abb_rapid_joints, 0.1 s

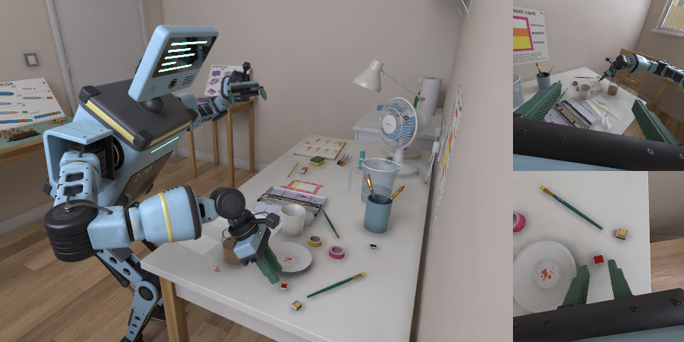R joints 118 56 -82 98 -116 66 42, 664 -328 43, 54 3 -84, 5 -100 0, 30. L joints 48 82 25 133 -51 45 -20, 418 236 342, 48 -86 -19, -88 -48 -6, 110. Torso joints 243. Base. Camera 809 -936 573, -27 88 -39, 96 29 -1
T_ROB_R: MoveAbsJ [118.1,56.2,-81.7,97.6,-116.1,66.3,42.4], vmax, fine, tool0;
T_ROB_R: g_MoveTo 30.0;
T_ROB_L: MoveAbsJ [47.9,81.6,25.4,132.7,-51.1,44.8,-19.5], vmax, fine, tool0;
T_ROB_L: g_MoveTo 110.0;
Set_torso [243.2];
Set_base [0.0,0.0,0.0];

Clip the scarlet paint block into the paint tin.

T_ROB_R: MoveAbsJ [118.0,56.1,-81.7,97.4,-116.3,66.2,42.5], vmax, fine, tool0;
